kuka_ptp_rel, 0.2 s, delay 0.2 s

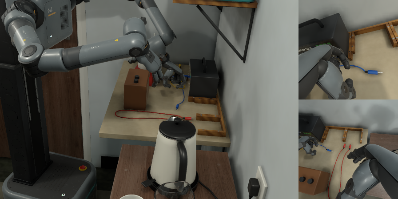R joints 50 57 -27 73 -89 89 -150, 591 -193 263, -46 50 -73, 87 10 -48, 96, tips 17 -13 122, 29 106 123, 6 107 124, -18 107 121. L joints 95 37 -111 72 -103 52 -74, 657 70 73, 2 -23 -97, -79 -60 13, 12, tips 17 -26 107, 26 -66 109, 6 -43 74, -13 -40 66. Torso joints 688. Base. Camera 929 -1372 798, -23 85 -48, 96 28 5

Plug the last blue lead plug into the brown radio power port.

L: PTP_REL {A1 -1.42, A2 -0.85, A3 0.11, A4 -1.62, A5 0.06, A6 -1.23, A7 -1.01}
L: GRIP(11.8)
